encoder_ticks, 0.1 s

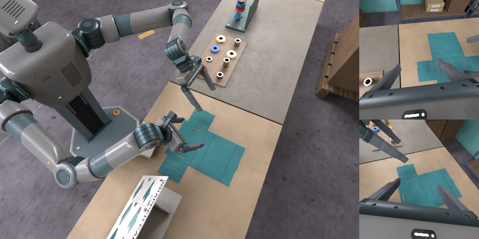R joints 77 4 -54 74 -105 78 -13, 724 173 1009, 18 64 -74, 96 -27 0, 128. L joints 87 61 -72 118 -117 84 68, 671 350 1006, 62 2 -78, 18 -98 11, 128. Torso joints 614. Base. Camera 962 -132 1855, -33 34 -88, 77 64 -4
2929,2090,1435,2886,855,2931,1898,128,3034,2743,1232,3393,717,3000,2820,128,614,0,0,2048

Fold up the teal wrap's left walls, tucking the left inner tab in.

2917,2091,1429,2889,850,2922,1895,88,3018,2746,1227,3399,703,2988,2826,88,614,0,0,2048
